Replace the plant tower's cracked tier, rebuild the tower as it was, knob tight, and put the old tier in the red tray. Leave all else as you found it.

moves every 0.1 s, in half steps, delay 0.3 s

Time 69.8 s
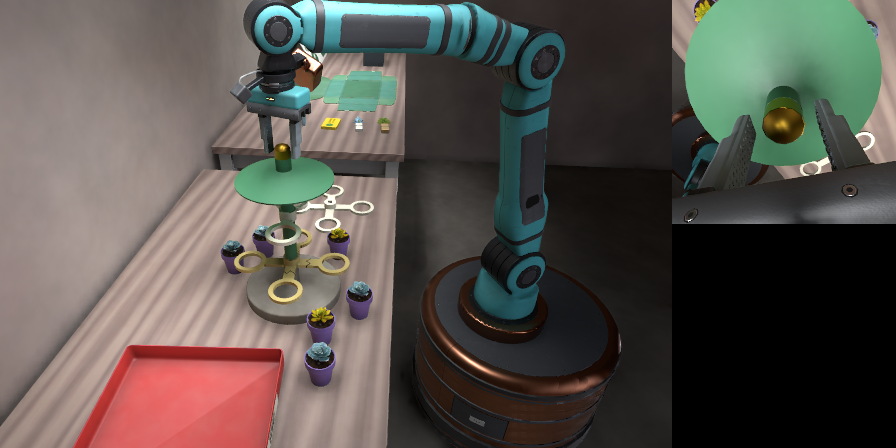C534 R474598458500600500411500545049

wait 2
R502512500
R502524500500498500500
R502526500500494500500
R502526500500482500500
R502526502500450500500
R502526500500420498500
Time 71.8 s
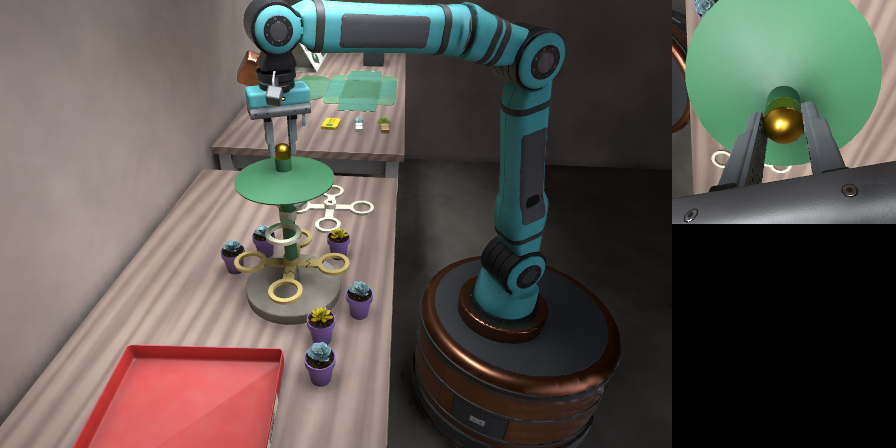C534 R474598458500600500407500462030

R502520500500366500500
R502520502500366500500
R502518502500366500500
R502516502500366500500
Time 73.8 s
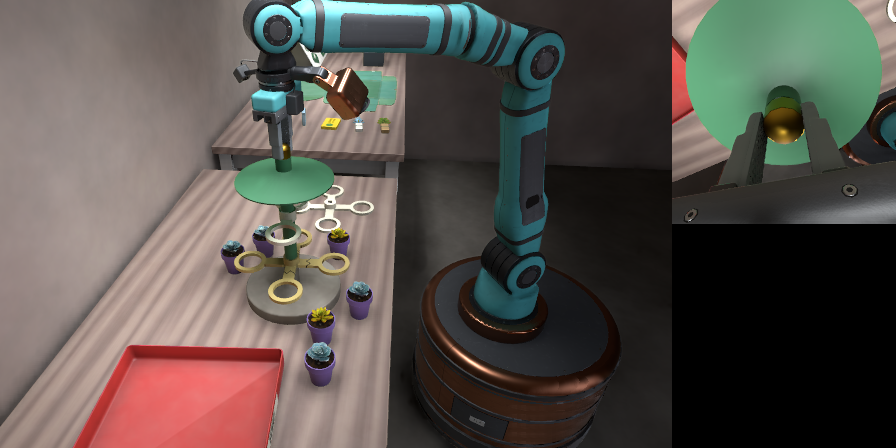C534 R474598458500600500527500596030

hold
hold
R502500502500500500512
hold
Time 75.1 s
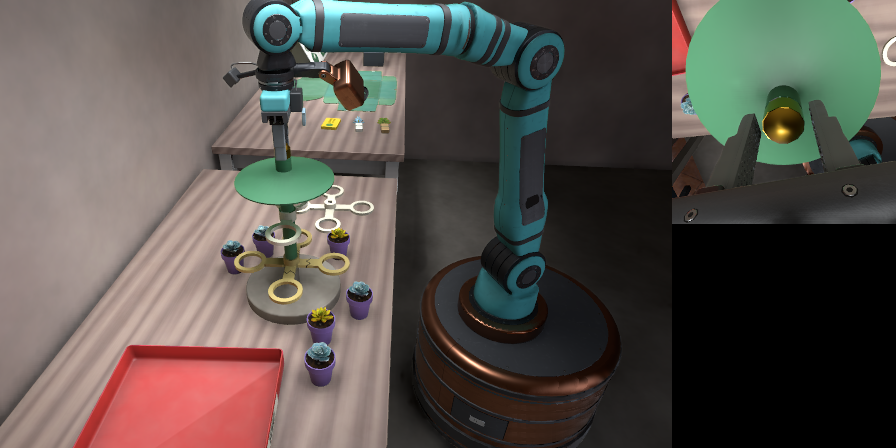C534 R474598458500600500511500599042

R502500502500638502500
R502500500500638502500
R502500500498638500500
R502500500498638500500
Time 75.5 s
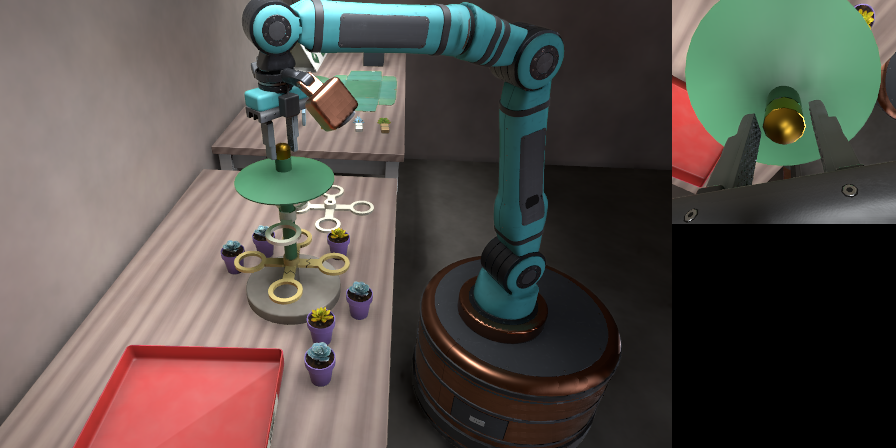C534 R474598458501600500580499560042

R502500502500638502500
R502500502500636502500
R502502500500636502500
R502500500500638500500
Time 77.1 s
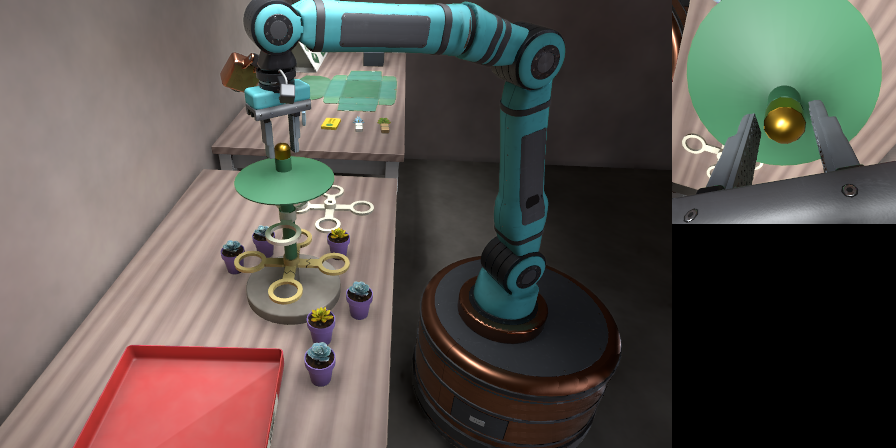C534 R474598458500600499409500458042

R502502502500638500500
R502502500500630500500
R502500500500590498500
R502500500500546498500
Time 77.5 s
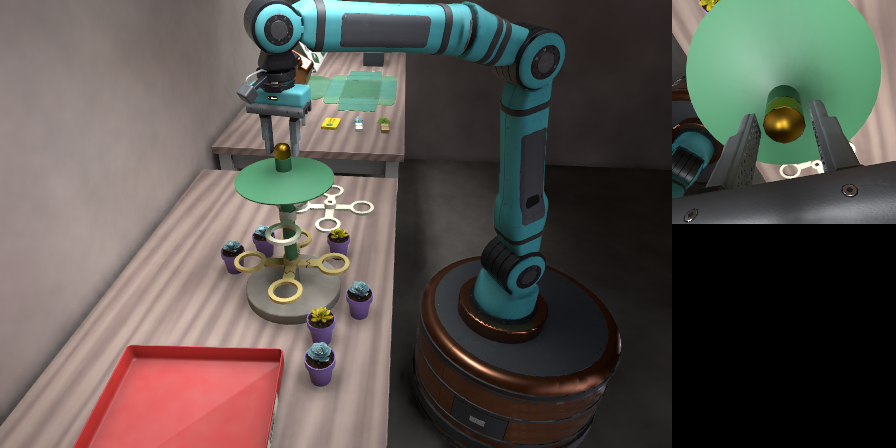C534 R474598458499600500408499539042

hold
R502502502500502500460
R502502502498500500460
R502500502498500500460
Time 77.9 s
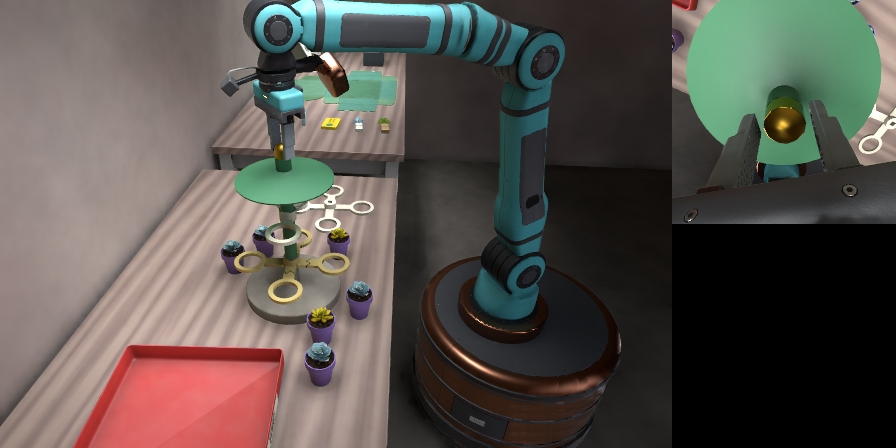C534 R474598458500600501446500584042

hold
R502500500500492500500
R502500500500452500500
R502500500500408500500
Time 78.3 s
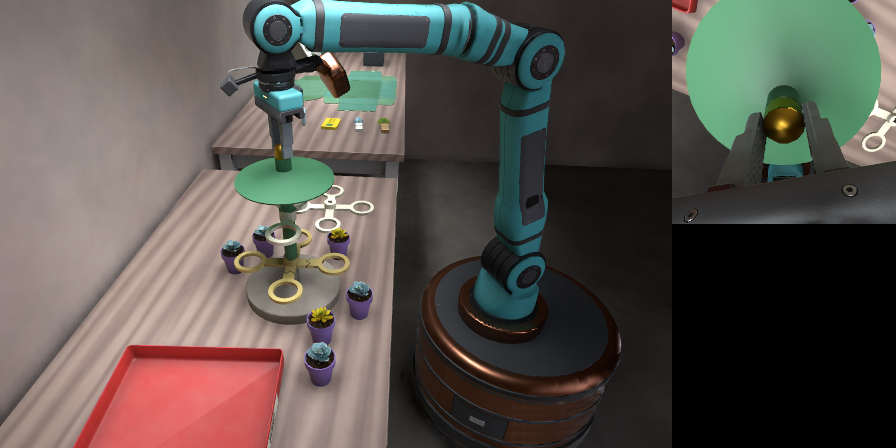C534 R474598458500600500447500585031

R502500500500376500500
R502500500500366500500
R502500500500362500500
R502500500500362500500
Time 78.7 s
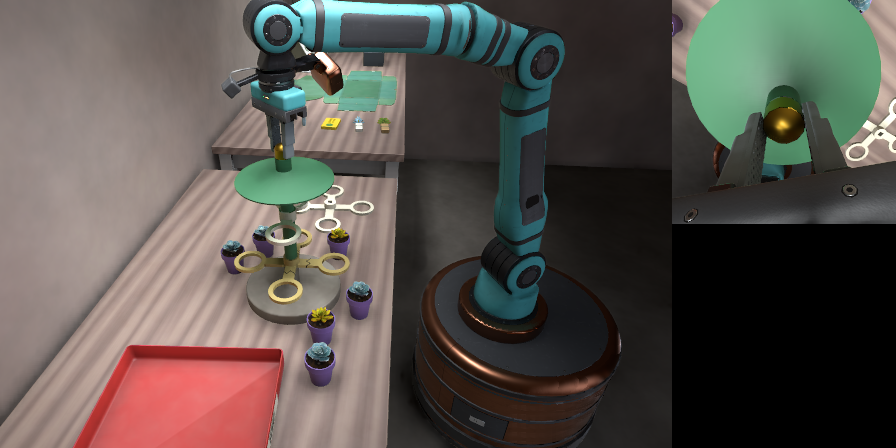C534 R474598458500600500429500570031

R502500500500362500500
R502500500500362500500
R502500500500362500500
R502500500500362500500
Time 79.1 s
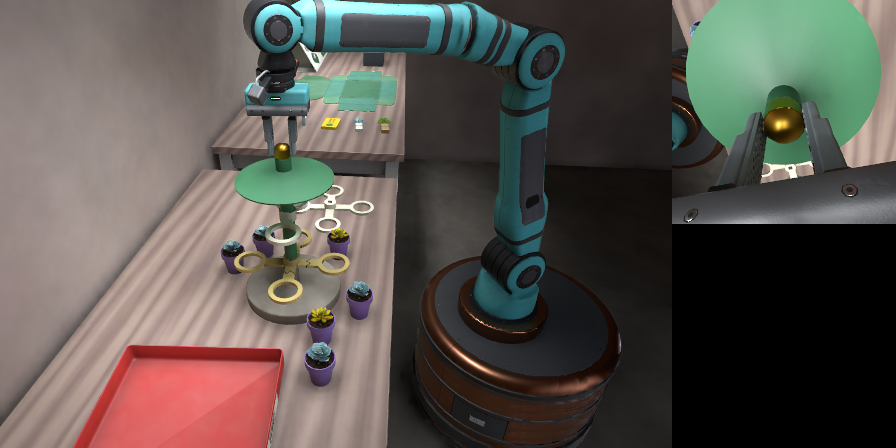C534 R474598458500600500400500495031

R502500500500362500500
R502500500500362500500
R502500500500364500500
R502500500500364500500
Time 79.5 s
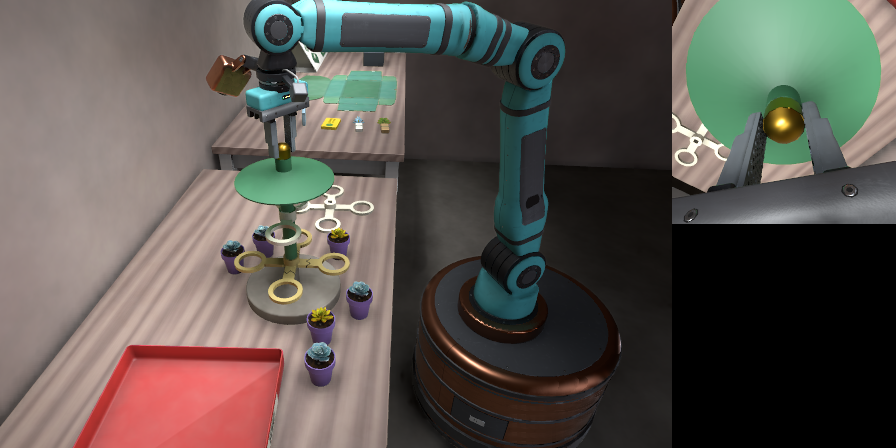C534 R474598458499600500437500423031

R502500500500362500500
R502500502500362500500
R502500502500362500500
R502500502500362500500
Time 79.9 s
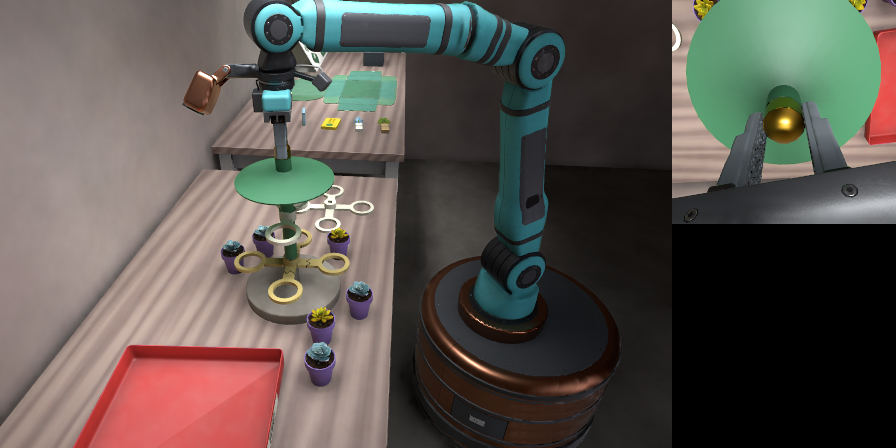C534 R474598458500600500514500401031

R502500500500362500500
R502500500500362500500
R502500500500364500500
R502500502500364500500
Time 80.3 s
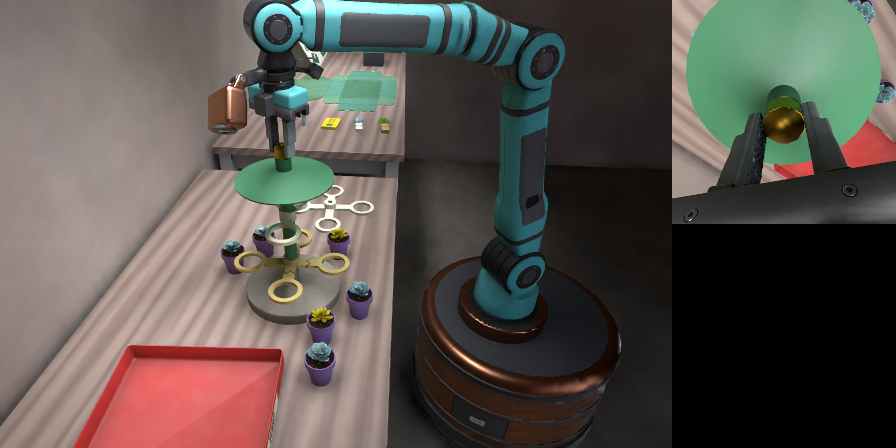C534 R474598458500600499583500445031

R502500502500362500500
R502500502500362500500
R502500502500362500500
R502500500500362500500
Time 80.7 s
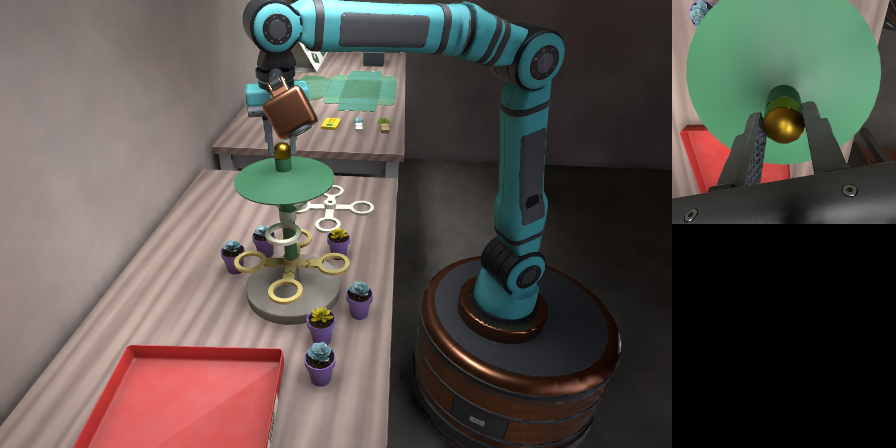C534 R474598458500600500597500524031

R502500500500362500500
R502500500500370500500
R502500502500410500500
R502500502500454500500
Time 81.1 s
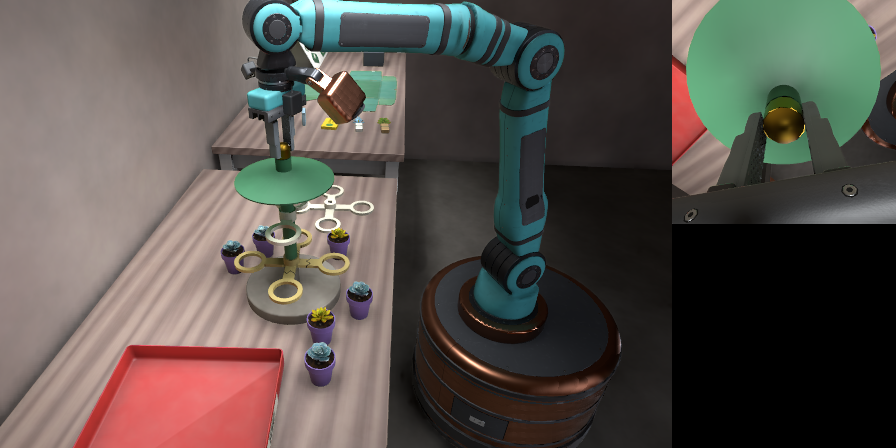C534 R474598458500600500547500588031

hold
hold
hold
R502500500500500500510
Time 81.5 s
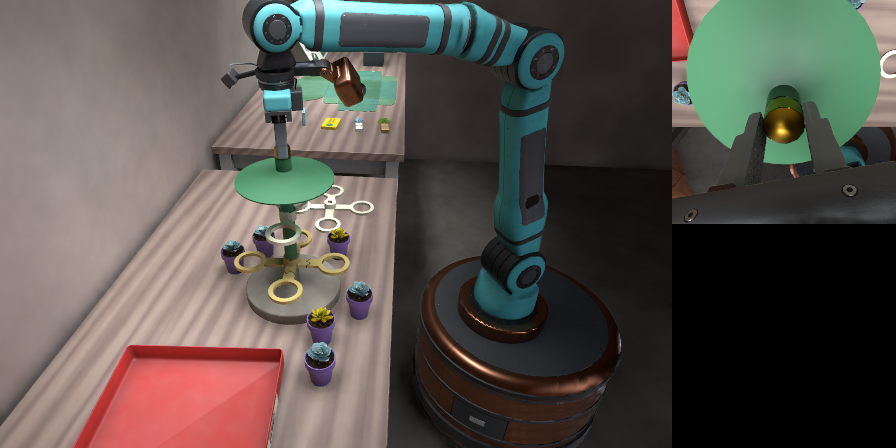C534 R474598458500600500489500599031

hold
hold
hold
R502502502500508500500
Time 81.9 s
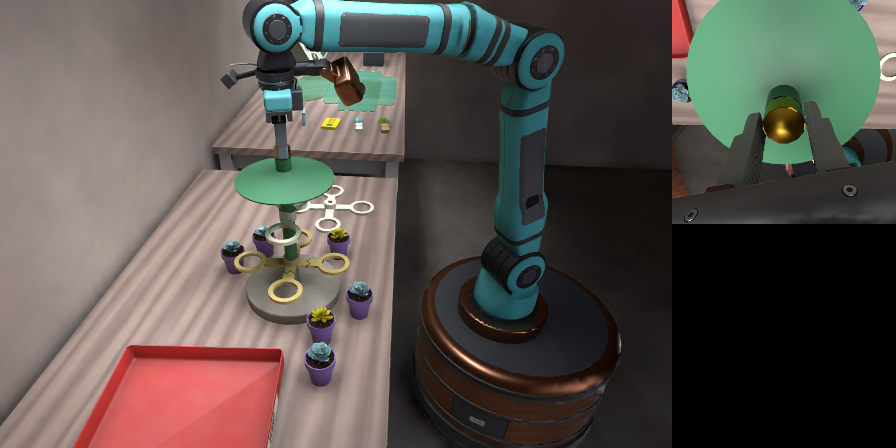C534 R474597458500600500488500599041

R502502502500546500500
R502502502500590500500
R502500500500624502500
R502500500500636502500
R502500500500638500500
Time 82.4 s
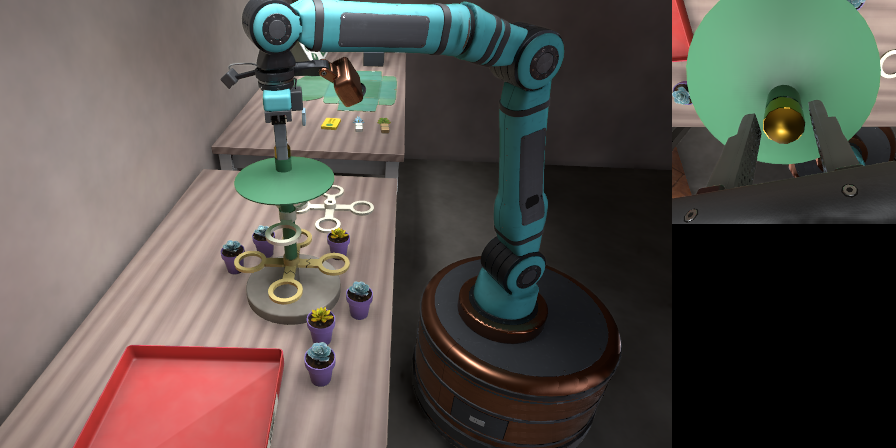C534 R474598458501600500495500600041

R502500502498638500500
R502500502498638500500
R504500502500638502500
R504500500500638502500
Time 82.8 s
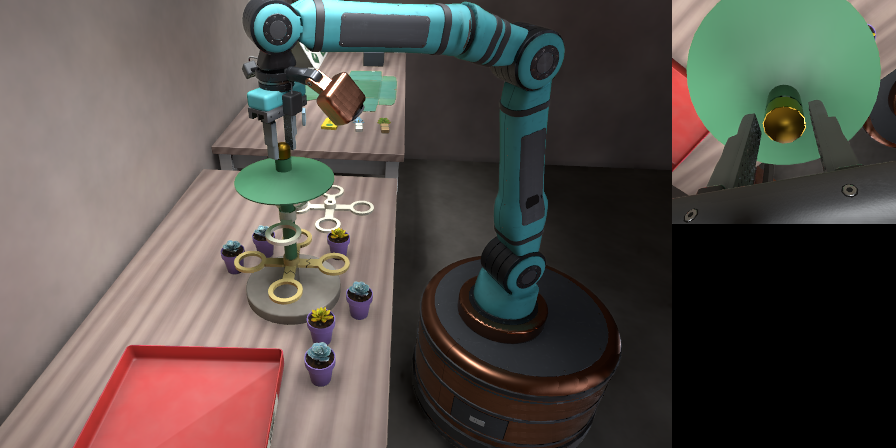C534 R474597458500600501566499575041

R502502500500638502500
R502502500500638500500
R502502502500638500500
R502500502500636502500
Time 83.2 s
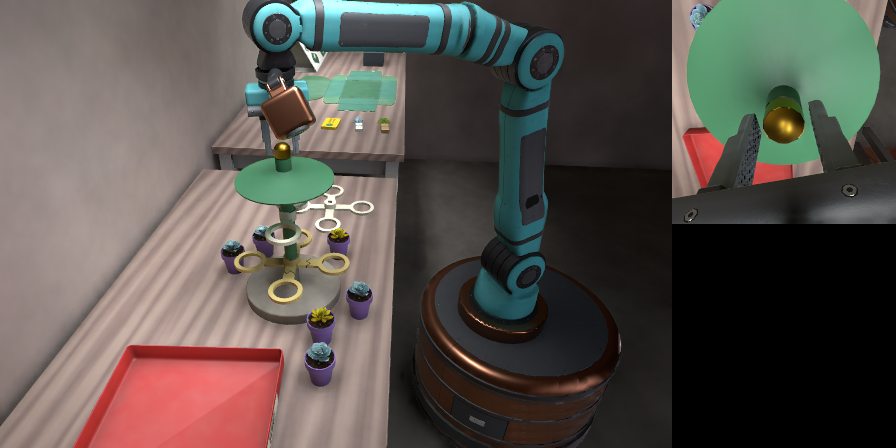C534 R474597458500600500600500501041

R502500502500636502500
R502500500500636502500
R502500500500638500500
R502500500500638500500
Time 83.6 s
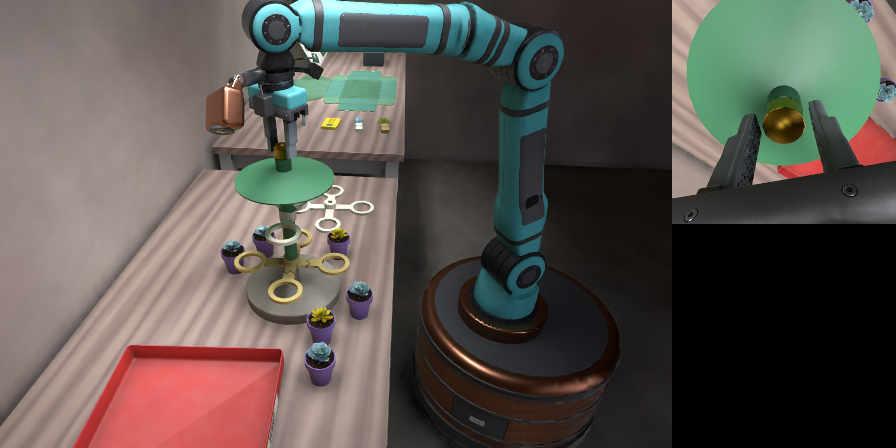C534 R474598458501600500568500427041

R502500500500638500500
R502502500502638502500
R502502500502638500500
R502500502502638500500
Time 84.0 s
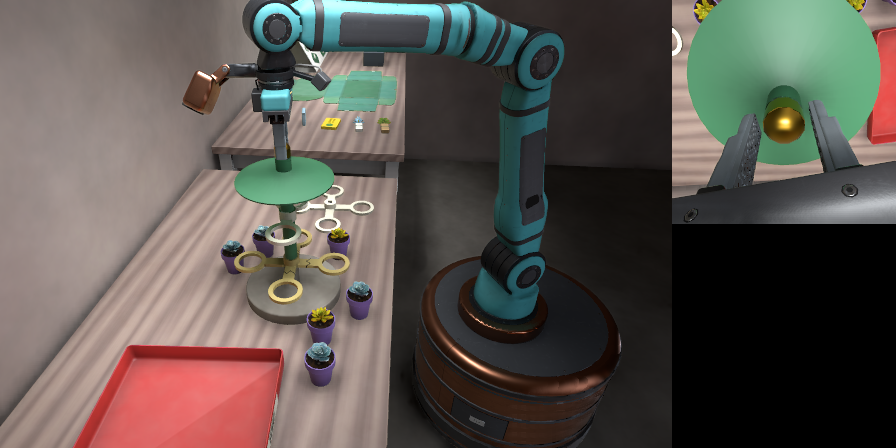C534 R474597458500600500491500400041

R502500502500638500500
R502500502500638500500
R502500500500636500500
R502500500500636500500
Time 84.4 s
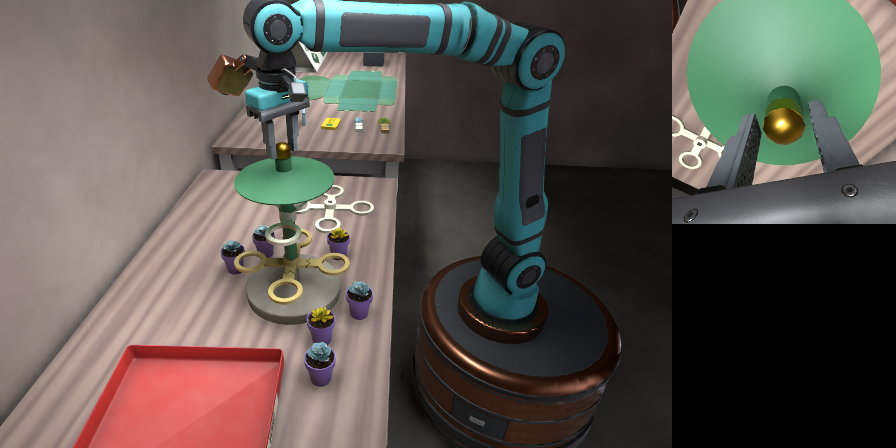C534 R474598458500600500420500440041

R502500500500636500500
R502502502500638498500
R502502502500630498500
R502502502500592498500
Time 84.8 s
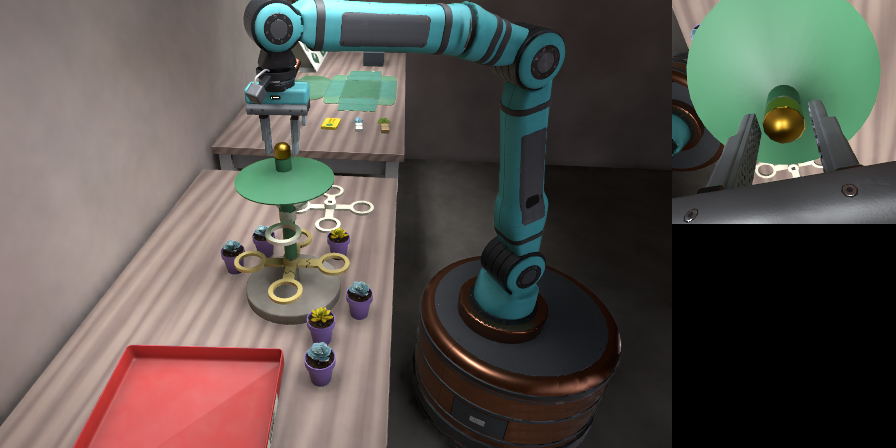C534 R474597458499600500402500518041

R502500500
R502500500500514500500
R502500500500502500460
hold
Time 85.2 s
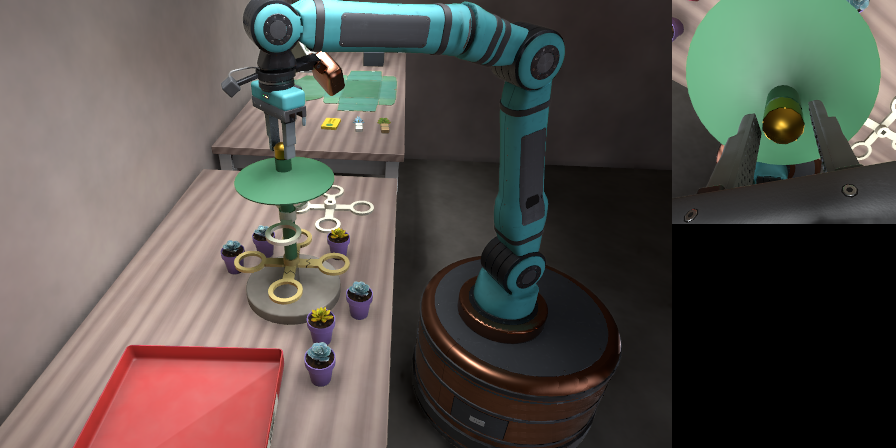C534 R474598458500600500442500581041

hold
hold
R502500502500492500500
R502500502500452500500
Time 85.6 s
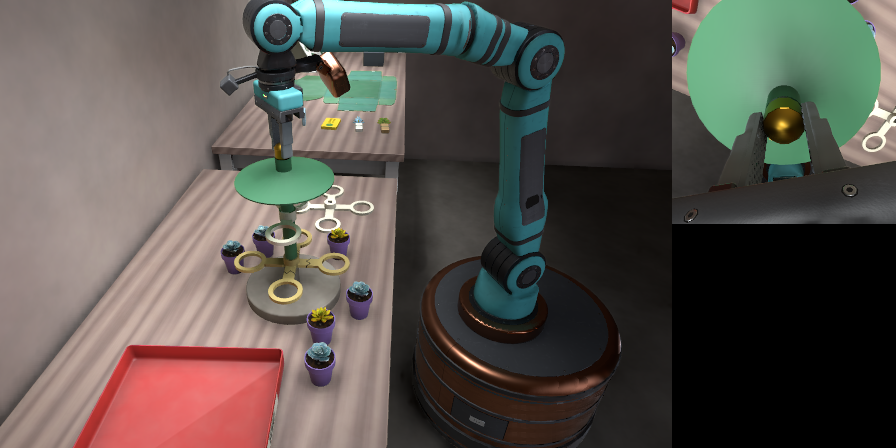C534 R474598458500600500447500585030

R502500502500408500500
R502500502500376500500
R502500500500366500500
R502500500500364500500
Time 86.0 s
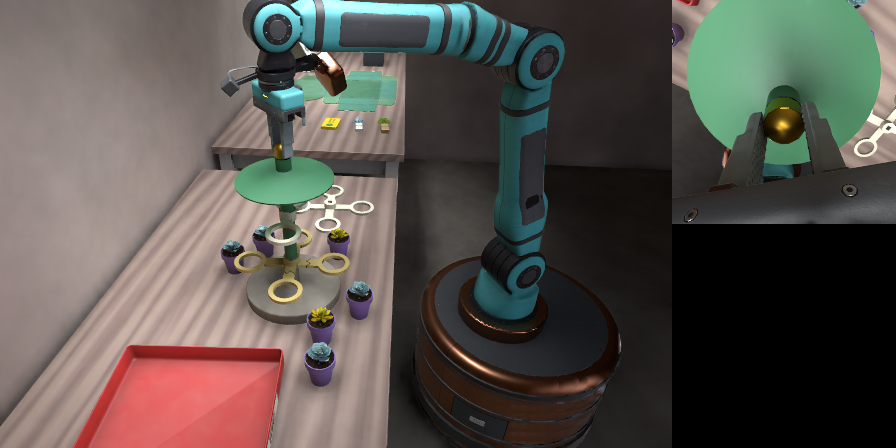C534 R474598458500600500435500576030

R502498500500362500500
R502498502500362500500
R502498502500362500500
R502498502500362500500
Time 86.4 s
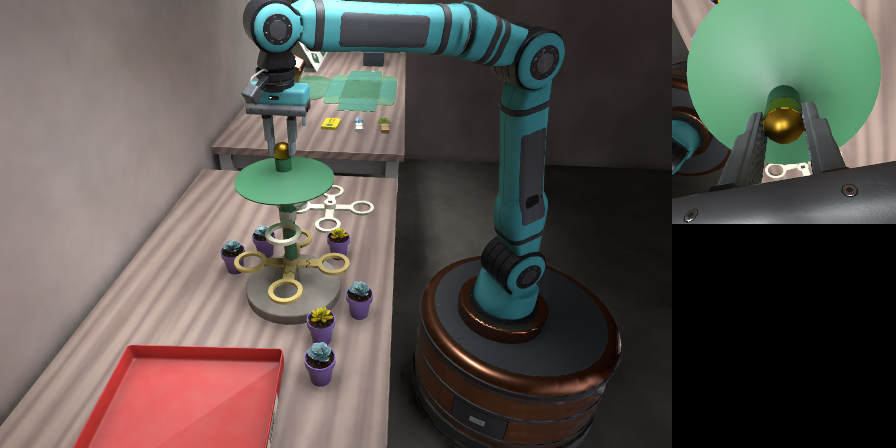C534 R474598458500600500400500506030

R502498502500362500500
R502498502500362500500
R502498500500362500500
R502498500500362500500
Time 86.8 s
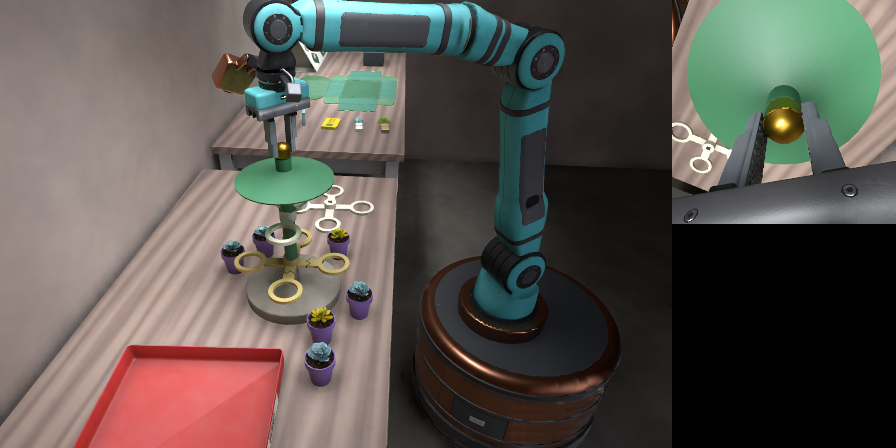C534 R474597458500600500429500430030

R502498500500364500500
R502498500500364500500
R502496500500362500500
R502496500500362500500
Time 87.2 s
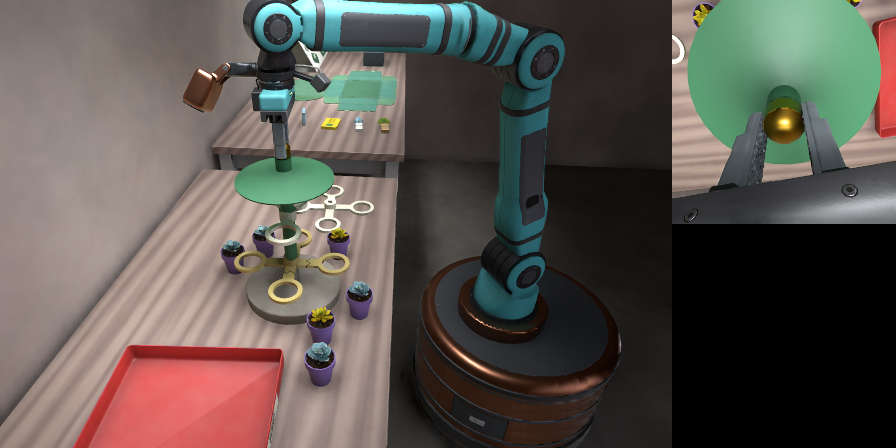C534 R474597458500600500504500400030

R502496500500362500500
R502496500500362500500
R502496500500362500500
R502496500500362500500
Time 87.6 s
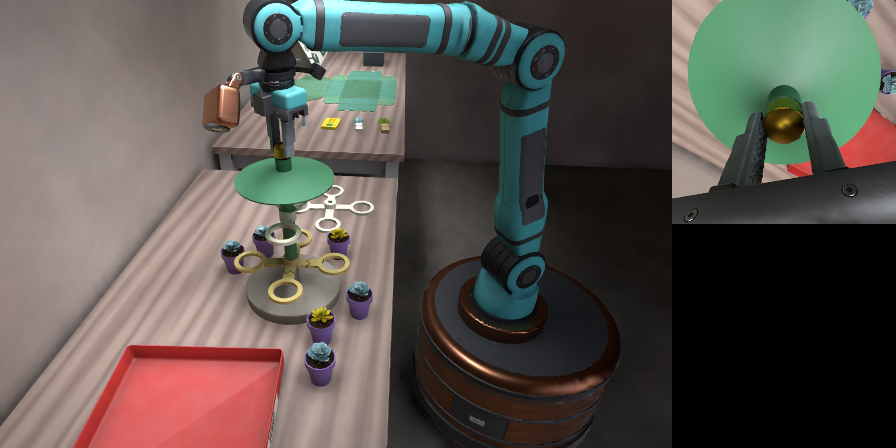C534 R474597458500600500577500436030

R502496500500364498500
R502496500500362498500
R502496500500362498500
R502494500500362500500
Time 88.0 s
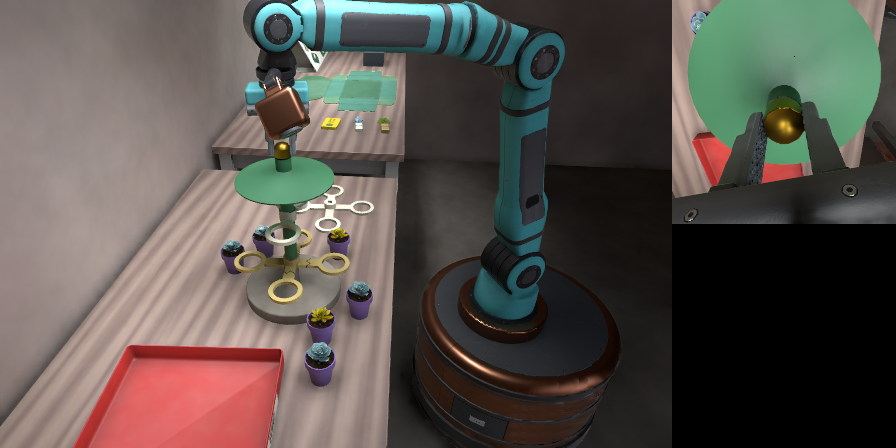C534 R474597458500600500599500514030

R504494500500362500500
R504494500500362500500
R504494500500370500500
R504494500500410500500
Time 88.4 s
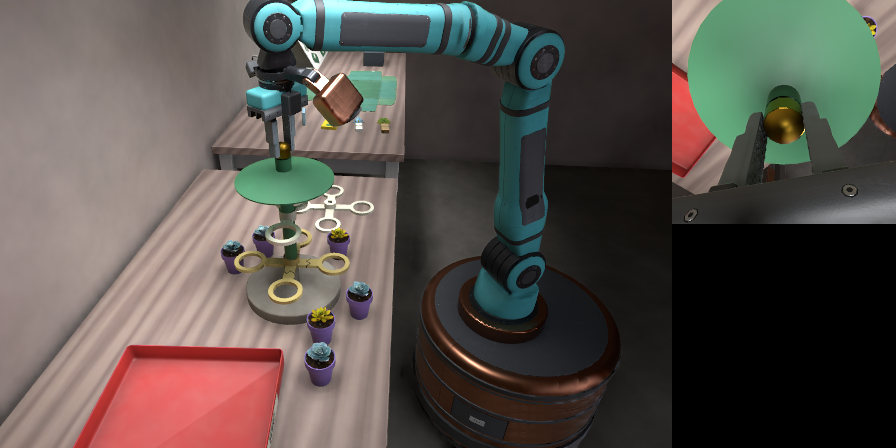C534 R474597458500600500556500583030

R504494500500454500500
hold
hold
hold
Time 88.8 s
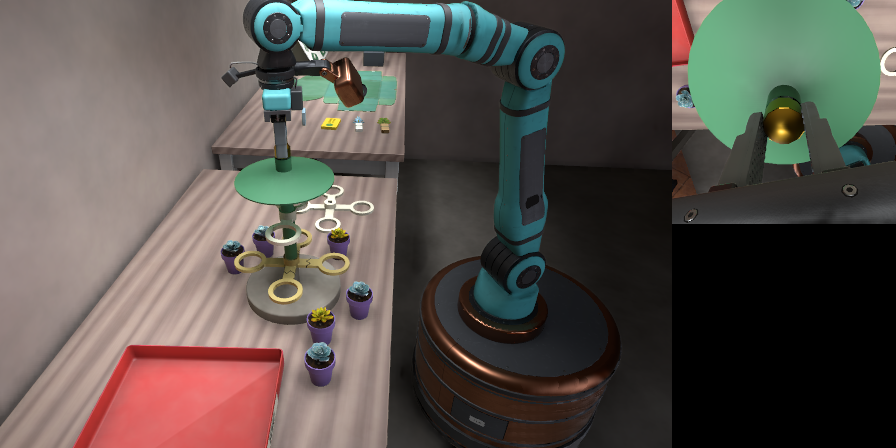C534 R474597458500600500490500600030

R504494502500502500511
hold
hold
R500502500
R500504500500508500500
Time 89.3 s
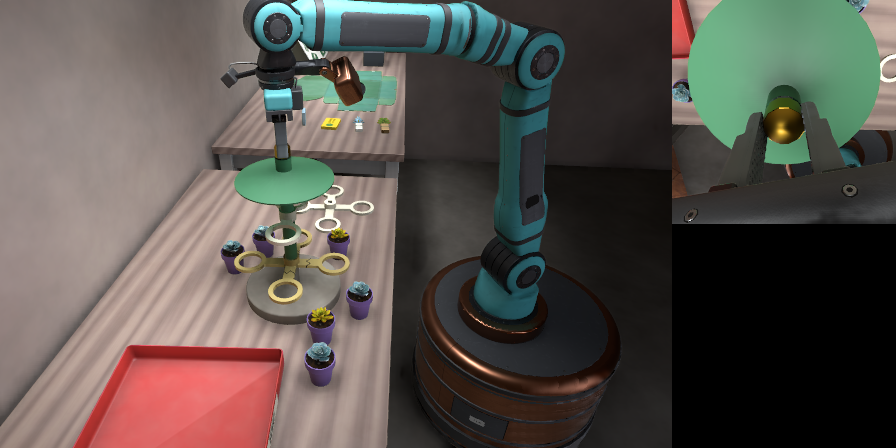C534 R474597458500600500487500599034

R502502500500546500500
R502502500500590500500
R502500500500624500500
R502502502500636500500
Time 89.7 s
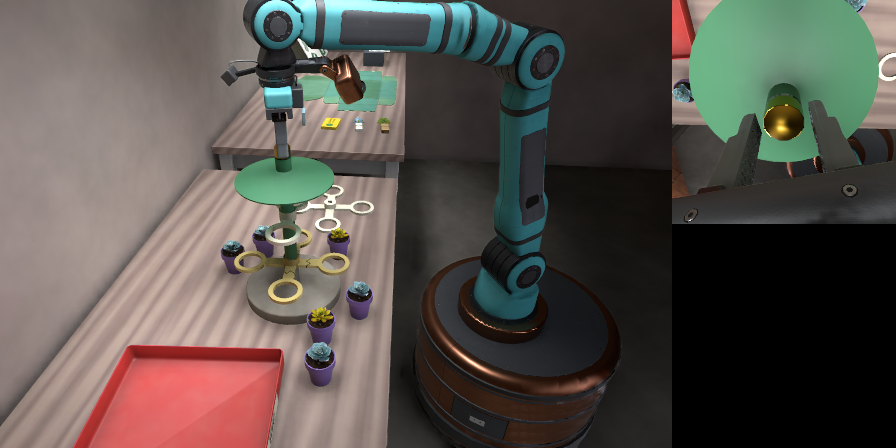C534 R474596458500600500489500599041

R502502502500638500500
R502502502500638500500
R502502500498638500500
R502502500498638500500
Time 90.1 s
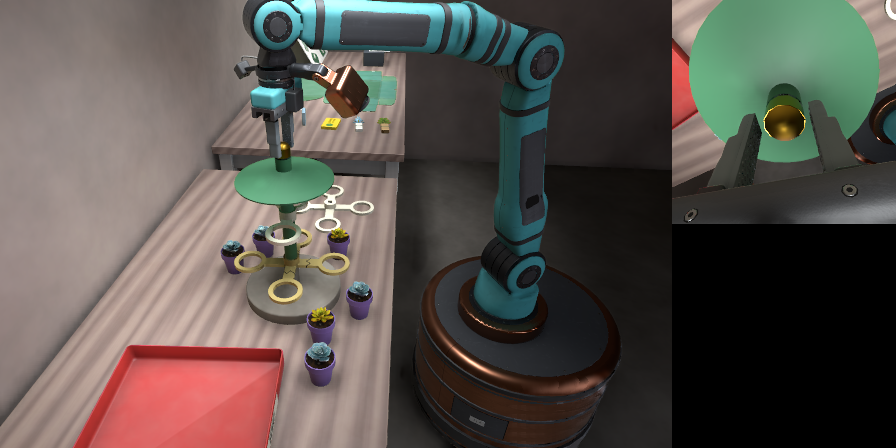C534 R474596458500600500549500587041

R504500502498638500500
R502500502500636500500
R502500502500636502500
R502502500500638502500
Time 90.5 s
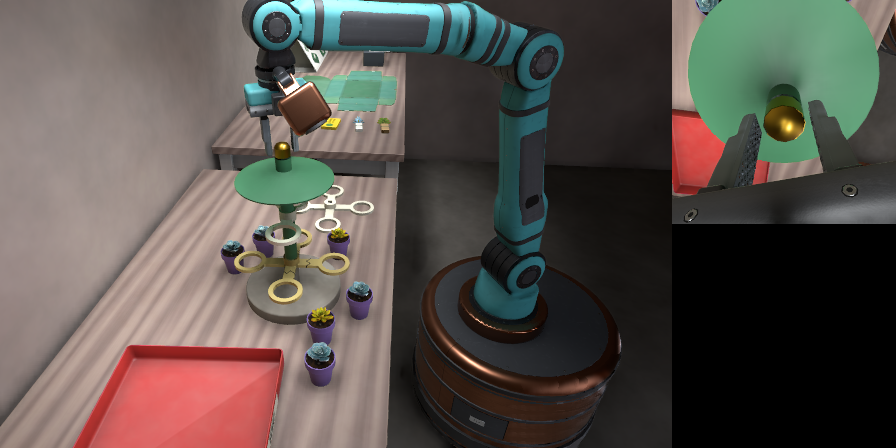C534 R474597458501600500598499522041

R504502500500638502500
R504502500500638500500
R502502500500638500500
R502500500500638500500
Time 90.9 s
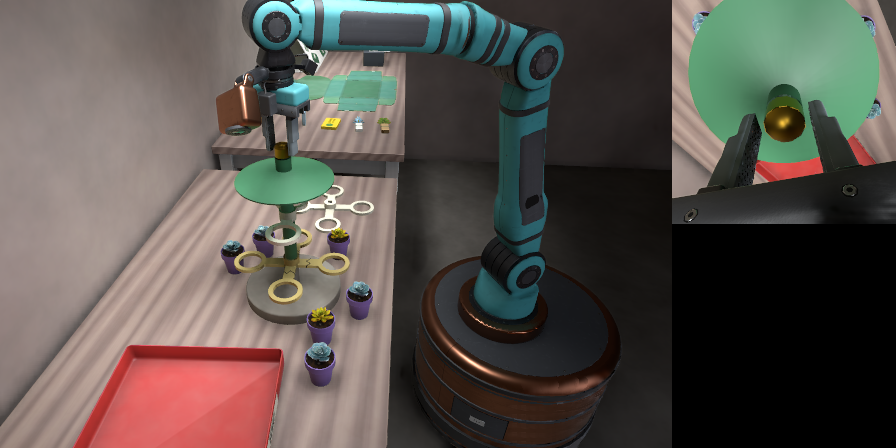C534 R474597458500600500582500442041

R502500502502638500500
R502500502502636500500
R502502502502636500500
R502502500502638502500
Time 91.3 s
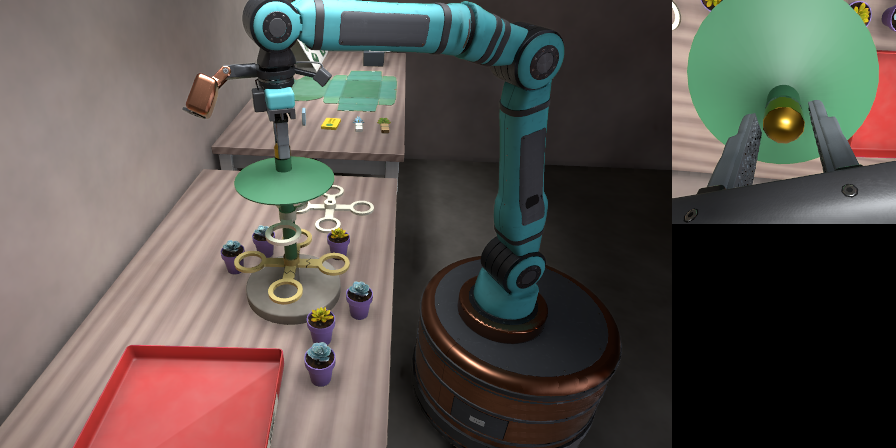C534 R474597458500600499512499401041

R502502500502638500500
R502500500500638500500
R502502500500638500500
R502502502500638500500
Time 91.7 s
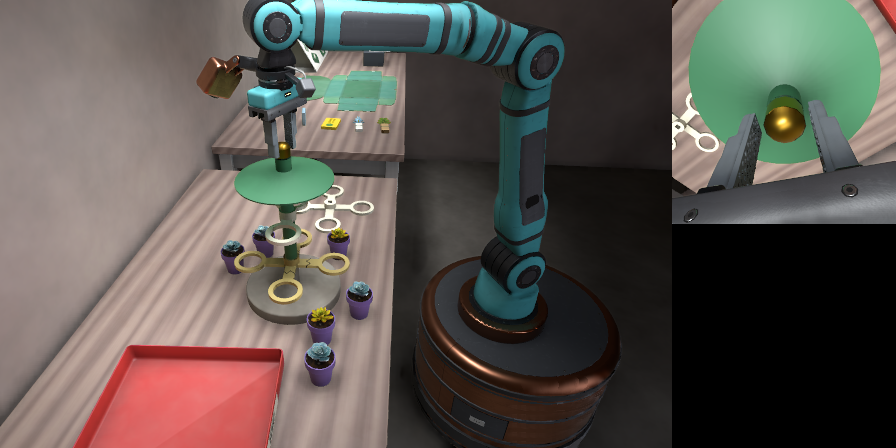C534 R474597458500600500435500424041

R502502500500636500500
R502500500500636500500
R502500500500638500500
R502500502500630498500
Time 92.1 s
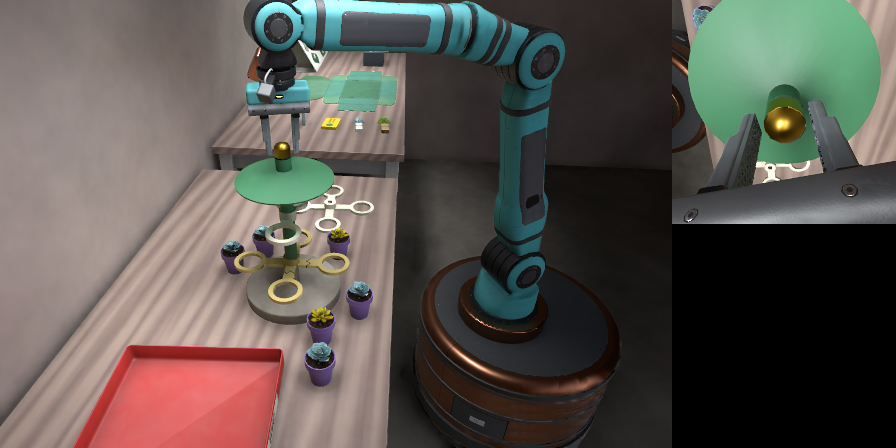C534 R474597458500600500400500498041

R502502502500592498500
hold
hold
R502500500500502500460
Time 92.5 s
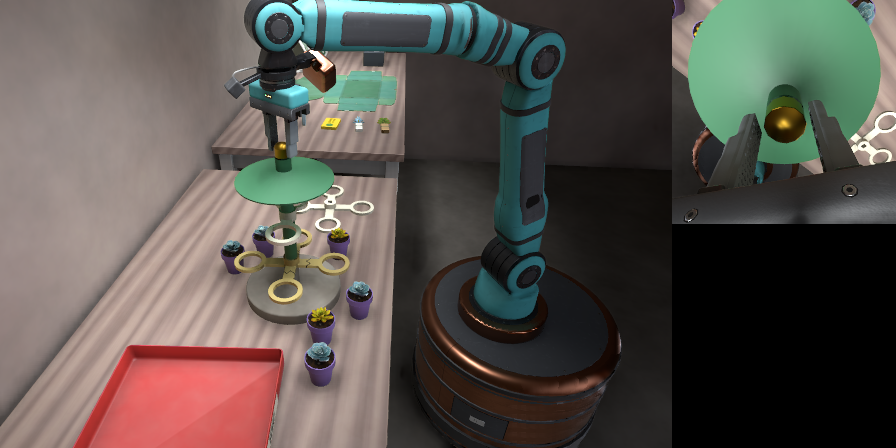C534 R474597458499600500431500572041

hold
hold
hold
R502500500500492500500
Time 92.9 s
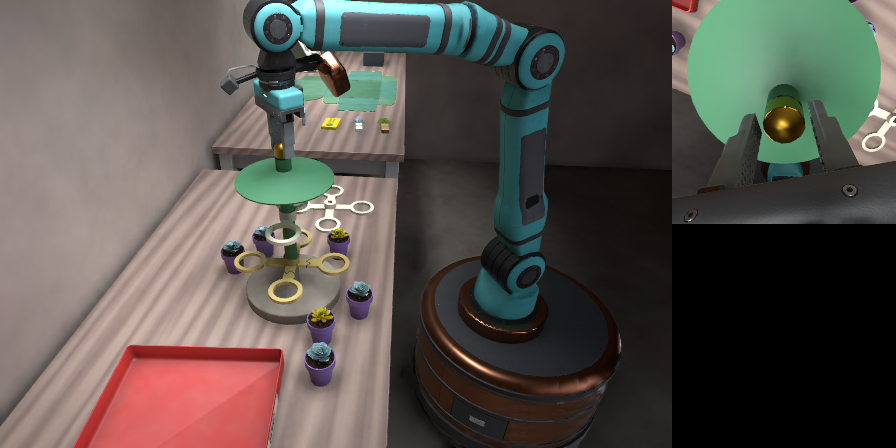C534 R474597458500600500447500585039

R502500500500452500500
R502500500500408500500
R502500500500376500500
R502500500500364500500
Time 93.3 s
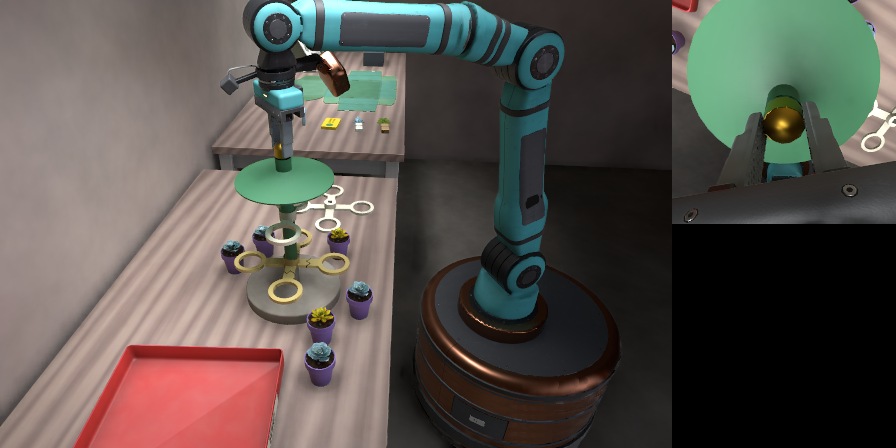C534 R474597458500600500445500584031

R502500500500362500500
R502498500500362500500
R504498500500362500500
R504498500500362500500
